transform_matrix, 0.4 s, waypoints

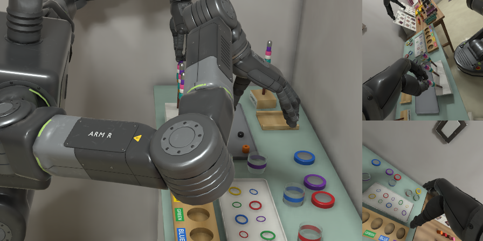R 471 -98 1055, 0 0 -100, 100 0 0, 96, tips 15 -12 123, 21 106 124, 4 106 125, -13 107 122, -28 104 102. L 367 406 962, 0 -1 -100, -25 97 -1, 8, tips 17 -34 124, 24 -55 126, 6 -57 126, -10 -42 56, -22 -42 51. Base. Camera 235 -1071 1584, 8 87 -48, 100 -7 4
right matrix: 0.001 1.000 -0.002 0.471 1.000 -0.001 -0.002 -0.098 -0.002 -0.002 -1.000 1.055; gripper: 0.096; thumb: 0.015 -0.012 0.123; index: 0.021 0.106 0.124; middle: 0.004 0.106 0.125; ring: -0.013 0.107 0.122; little: -0.028 0.104 0.102
left matrix: -0.967 -0.255 0.005 0.367 -0.255 0.967 -0.005 0.406 -0.003 -0.006 -1.000 0.962; gripper: 0.008; thumb: 0.017 -0.034 0.124; index: 0.024 -0.055 0.126; middle: 0.006 -0.057 0.126; ring: -0.010 -0.042 0.056; little: -0.022 -0.042 0.051
base: 0.000 0.000 0.000

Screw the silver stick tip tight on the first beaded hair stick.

right matrix: 0.001 1.000 -0.002 0.471 1.000 -0.001 -0.002 -0.098 -0.002 -0.002 -1.000 1.054
left matrix: -0.617 -0.787 0.004 0.365 -0.787 0.617 0.003 0.407 -0.004 -0.001 -1.000 0.962; gripper: 0.020; thumb: 0.016 -0.029 0.124; index: 0.024 -0.065 0.126; middle: 0.006 -0.064 0.126; ring: -0.010 -0.040 0.060; little: -0.021 -0.040 0.054
